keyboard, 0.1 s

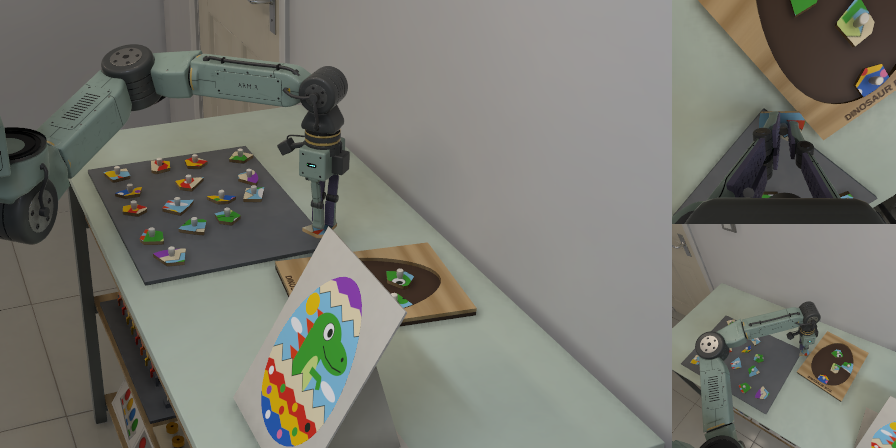R -10 862 1639, 0 100 -1, -43 -1 -90, 9. Base. Camera 1766, 1 47 88, 100 -2 0

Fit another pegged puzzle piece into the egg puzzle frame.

> d4 s5 q4 x9
